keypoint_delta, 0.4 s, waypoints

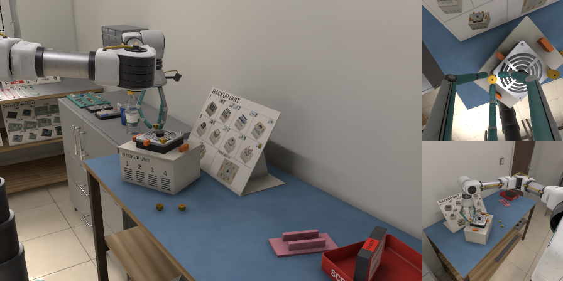R -193 464 1418, 0 100 0, -33 0 -94, 28, tips 0 -21 199, 18 10 199, -17 10 199. Base. Camera 1463, 0 35 94, 100 -1 0

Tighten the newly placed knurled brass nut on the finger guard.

R500499500481500508517500493t500500500i499500500m500500500
